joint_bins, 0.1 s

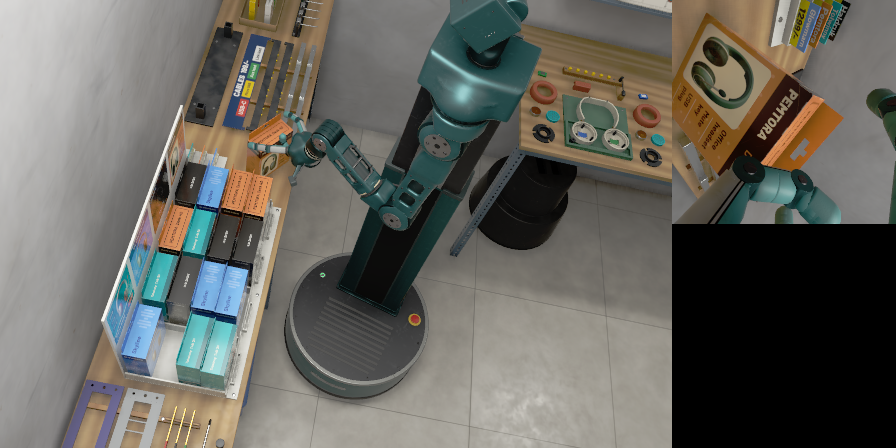R joints 97 -2 124 -5 -105 4, 4 -415 152, -22 -82 -52, -9 -52 85, 112, tips 0 28 102, 71 41 152, -72 41 151. Torso joints 796. Base. Camera 1040 0 1594, -52 -9 -85, -41 90 15

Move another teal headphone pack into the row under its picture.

130 132 131 129 132 93 192 128 127 126 128 128 128 128 128 128 128 128 128 128
